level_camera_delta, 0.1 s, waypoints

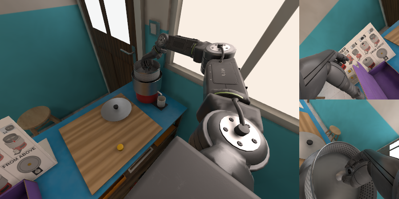R -16 417 654, -3 100 0, -92 -2 38, 16, tips 13 26 104, 18 55 106, 3 54 105, -11 48 103, -23 50 92. L -527 301 -62, 0 100 0, 73 0 -68, 81, tips 13 10 103, 18 -89 104, 3 -90 105, -11 -90 102, -24 -88 86. Base. Head -47 47. Camera 665, 0 73 68, 100 0 0

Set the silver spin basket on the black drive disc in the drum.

R500505500500500499486t502514496i499489497m501494498r500500500l500500500 L499500499500500500500 B500500500 E502500
